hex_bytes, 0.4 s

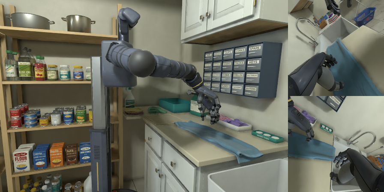R 315 184 801, -1 100 0, 100 1 -4, 31, tips 15 24 124, 21 70 125, 4 70 125, -13 70 122, -28 72 109. L 403 288 1006, 0 100 0, -41 0 91, 63, tips 14 -8 124, 21 -85 125, 4 -86 126, -12 -86 122, -28 -88 109. Base. Camera 1286, 0 13 99, 100 -1 0

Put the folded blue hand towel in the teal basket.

800800800800800800AC98008008008008008008008008008008008008008008007E0709A1C7FA7F884F58A800800800800800800800800800800800800800800800800800800
